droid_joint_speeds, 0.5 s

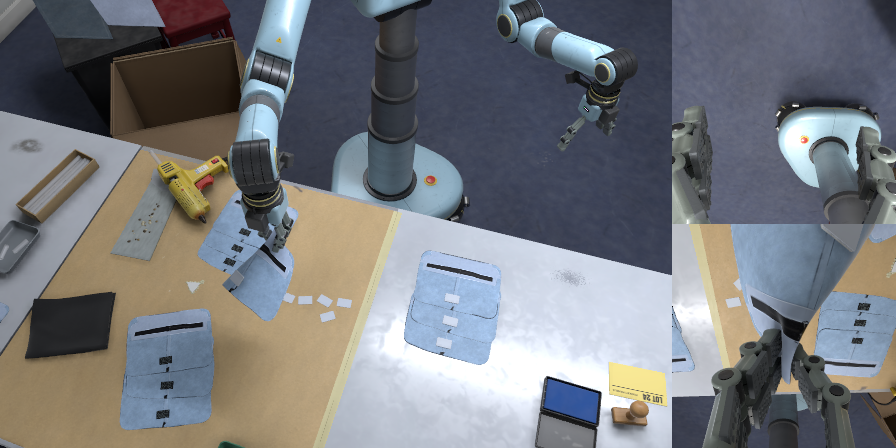R joints 53 38 59 25 -115 24, 531 -571 1024, -1 1 -100, -70 -71 0, 3. L joints 25 0 87 0 -110 0, 501 241 840, 0 0 -100, 0 -100 0, 104. Torso joints 487. Camera 1112 -682 1931, -51 21 -83, 44 90 -5

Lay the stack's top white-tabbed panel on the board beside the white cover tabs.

[-0.15, -0.02, -0.03, 0.02, 0.18, 0.01, 0.95, 0.00, 0.00, 0.00, 0.00, 0.00, 0.00, 0.00, 0.000]
